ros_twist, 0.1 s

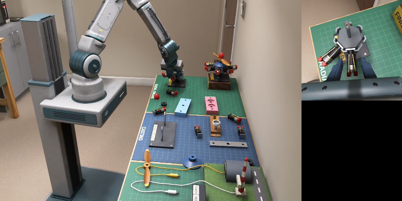R 396 363 871, 4 48 -88, 100 -9 0, 43. Base. Camera 692 -1147 1530, -24 85 -47, 96 27 -1

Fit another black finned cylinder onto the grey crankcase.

twist: {linear: {x: 0.028, y: -0.018, z: 0.146}, angular: {x: -0.01, y: 0.00, z: 0.10}}
gripper: {position: 0.043}
cmd_vel: {linear: {x: 0.000, y: 0.000}, angular: {z: 0.00}}
